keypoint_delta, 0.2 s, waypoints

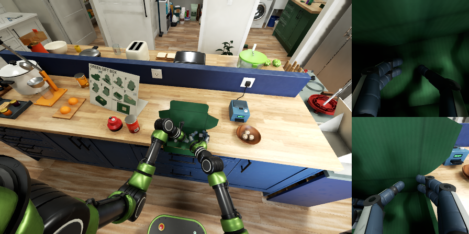R 139 700 461, 22 34 91, 98 -7 -20, 25, tips 0 -21 146, 12 20 147, -12 21 148. L 24 779 473, 8 93 36, 91 8 -41, 31, tips 0 24 144, 12 -24 146, -12 -25 145. Base. Head 8 50. Camera 1710, 0 77 64, 100 0 0

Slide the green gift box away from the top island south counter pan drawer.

R506497541504501498495502500t500500500i500500500m500499499 L506507542503500498495499502t500501501i500499500m500502501 B500500500
